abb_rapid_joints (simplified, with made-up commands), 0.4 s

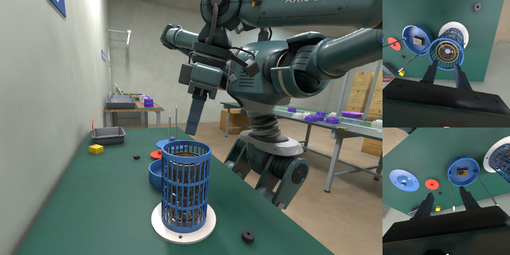R joints 115 4 -97 118 -82 87 -54, 306 24 237, 27 -13 -95, 25 97 -6, 62. L joints 117 71 -110 115 105 -77 20, 417 279 238, 13 -24 -96, 39 90 -17, 40. Torso joints 404. Base. Camera 552 623 320, -35 -91 -24, -94 35 4
T_ROB_R: MoveAbsJ [115.4,3.6,-96.7,118.3,-81.6,86.9,-53.6], v10, fine, tool0;
T_ROB_R: g_MoveTo 62.3;
T_ROB_L: MoveAbsJ [116.7,71.3,-109.5,115.4,105.1,-77.1,19.8], v10, fine, tool0;
T_ROB_L: g_MoveTo 39.6;
Set_torso [404.4];
Set_base [0.0,0.0,0.0];

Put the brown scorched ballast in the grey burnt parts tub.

T_ROB_R: MoveAbsJ [115.6,-17.5,-102.2,103.6,-88.0,88.5,-38.8], v300, fine, tool0;
T_ROB_L: MoveAbsJ [113.5,73.6,-106.7,120.1,106.4,-67.4,8.7], v100, fine, tool0;
Set_base [-0.1,-0.2,0.0];
